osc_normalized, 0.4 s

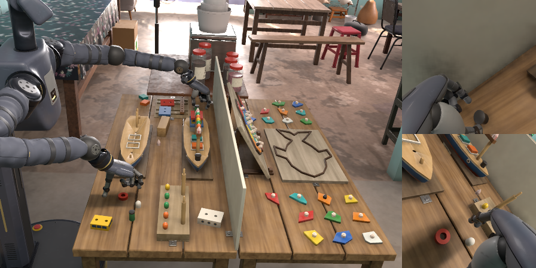R 380 -319 68, 0 0 -100, 90 43 0, 96, tips 15 -12 123, 23 106 124, 6 106 125, -10 40 66, -22 39 60. L 726 358 52, 0 0 -100, -100 8 0, 25, tips 15 -19 125, 15 -75 126, 6 -43 74, -10 -40 66, -21 -39 60. Camera 467 -1463 914, 13 87 -48, 99 -11 6

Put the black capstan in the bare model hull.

[0.000, 0.000, 0.000, 0.000, 0.000, 0.000, -1.00, 0.000, 0.000, 0.000, 0.000, 0.000, 0.000, 0.000, 0.000, 0.000, 0.000, 0.000, 0.000, 0.000, 0.000, 0.000, -0.007, 0.006, -0.081, 0.000, 0.000, 0.013, 0.69, -0.001, -0.039, -0.003, 0.000, 0.029, -0.003, 0.000, 0.000, 0.000, 0.000, 0.000, -0.007, 0.000, 0.000, 0.000]
